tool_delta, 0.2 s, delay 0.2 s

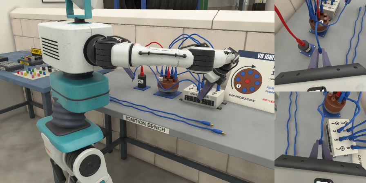R 319 440 1129, -29 86 42, 75 -7 66, 15. L -33 414 1407, 57 82 -6, -7 -3 -100, 15. Base. Camera 521, 0 34 94, 100 1 0

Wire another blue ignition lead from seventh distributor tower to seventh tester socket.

R509513475489513549485 L567534518505525458485 B500500500
